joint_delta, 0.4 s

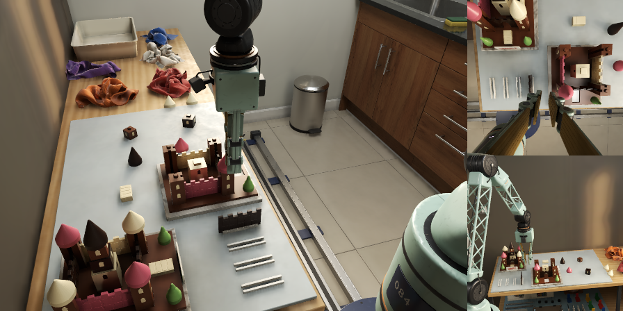R joints 34 16 130 -1 34 -24, 465 -299 960, 0 -2 -100, -16 -99 2, 20. Torso joints 22. Base. Camera 646 322 1454, -23 -77 -60, -96 28 0

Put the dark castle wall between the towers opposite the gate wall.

R454538560512406447500 B500500500
